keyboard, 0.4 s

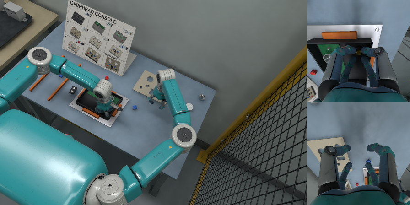R 151 1055 614, 0 100 0, -97 0 -22, 55, tips 0 -34 123, 34 0 123, 0 34 123, -34 0 123. L -122 1129 581, -1 100 2, 29 2 -96, 22, tips 0 18 123, 17 0 123, 0 -18 123, -17 0 123. Base. Camera 1166, 10 86 49, 99 -12 0

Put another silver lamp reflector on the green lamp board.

L> a11 r46 w11 q5 z18 thumb 0 9 0 index 9 0 0 middle 0 -9 0 ring -10 0 0
